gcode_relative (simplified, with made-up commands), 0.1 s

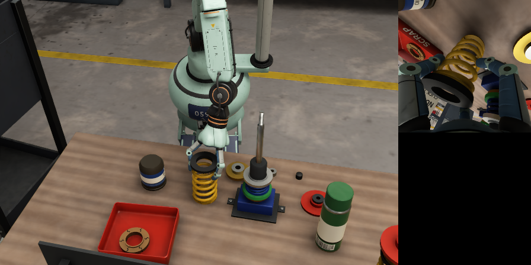R 437 33 104, 36 -19 -91, -1 98 -21, 67, tips 0 -50 146, 29 16 145, -36 21 146. Base. Camera 1410 130 1097, -75 -9 -65, -8 100 -4

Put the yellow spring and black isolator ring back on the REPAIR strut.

G91 G1 X-0.3 Y0.0 Z1.1 A0.0 B0.0 C0.0 S51.4
M100 (thumb) 0.0 0.3 -1.0
M100 (index) -1.1 0.0 -1.8
M100 (middle) 1.0 -0.9 -0.9
